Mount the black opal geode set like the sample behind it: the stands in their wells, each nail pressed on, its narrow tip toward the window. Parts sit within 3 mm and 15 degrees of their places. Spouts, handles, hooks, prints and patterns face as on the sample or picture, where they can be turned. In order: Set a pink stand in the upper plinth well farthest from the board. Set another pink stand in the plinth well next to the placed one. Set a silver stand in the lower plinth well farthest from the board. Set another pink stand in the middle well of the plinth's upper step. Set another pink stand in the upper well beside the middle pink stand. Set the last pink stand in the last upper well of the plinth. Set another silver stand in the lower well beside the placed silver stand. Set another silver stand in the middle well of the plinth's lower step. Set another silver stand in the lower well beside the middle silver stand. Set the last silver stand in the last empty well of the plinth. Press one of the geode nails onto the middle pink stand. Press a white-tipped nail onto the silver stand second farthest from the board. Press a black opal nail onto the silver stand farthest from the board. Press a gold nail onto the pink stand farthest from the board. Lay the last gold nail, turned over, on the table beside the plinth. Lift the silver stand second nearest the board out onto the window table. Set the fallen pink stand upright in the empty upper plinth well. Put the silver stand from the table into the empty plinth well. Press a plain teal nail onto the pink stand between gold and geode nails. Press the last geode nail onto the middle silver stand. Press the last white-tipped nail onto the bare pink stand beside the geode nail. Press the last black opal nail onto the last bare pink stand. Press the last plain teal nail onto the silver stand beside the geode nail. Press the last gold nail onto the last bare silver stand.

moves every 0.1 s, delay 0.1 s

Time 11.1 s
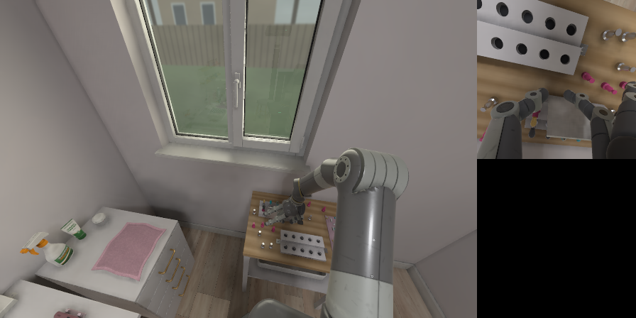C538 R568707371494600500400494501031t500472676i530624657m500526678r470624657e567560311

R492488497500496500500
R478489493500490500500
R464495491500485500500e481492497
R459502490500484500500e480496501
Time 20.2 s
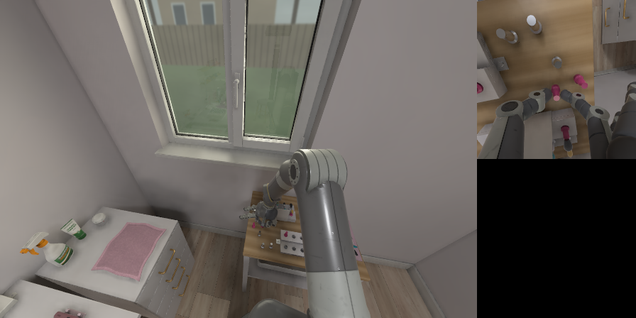C538 R534716373494600502409494541012t500481676i530625657m500516678r470624658e543564317

R500500500t500505500m500495500
Rt500502499m500497498
Rt500506497i500495504m500489495r500498501
Rt500511495i500493506m500482491r500494505
R500495500t500513494i500493506m500480491r500491507
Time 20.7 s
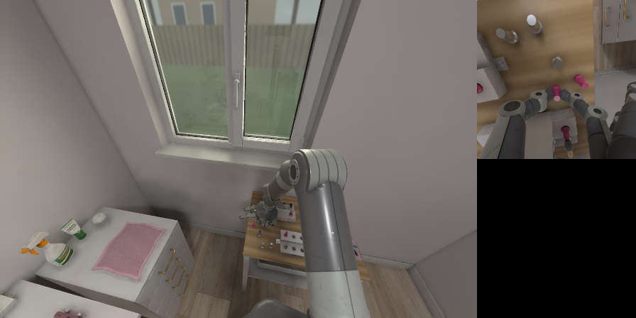C538 R534716373494600503409494541007t500483675i530621660m500514677r470619662e543564317

R501485500t500512495i500492506r500493506
R505474495500501500500i500492506r500495504
R513466487500503501500i500492506r500497502
R524470476501505502500i500492505
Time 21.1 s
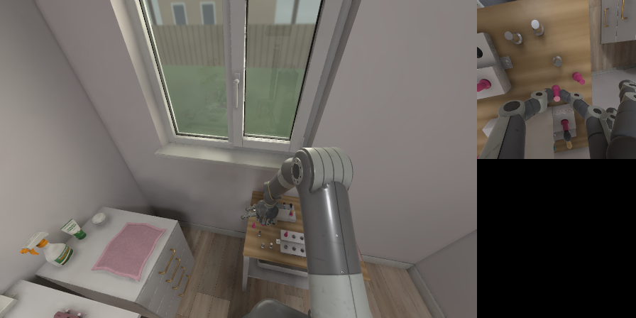C538 R537706370494600503410493543007t500484675i530612667m500514677r470610669e545556310

R535483465501507503500i500492505r500498501
R541494459501509504500i500492505
R544499457502510504500i500492505
R543500457502509504500
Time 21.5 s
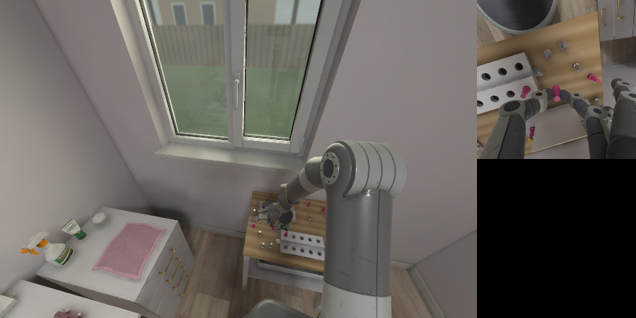C538 R554701354489599507417487554007t500484675i530603673m500514677r470604673e559547298

R542500459502509504500e531490476
R539501470501508503500e524495482
R532503488501506502500e520501492
R523506509501504501500
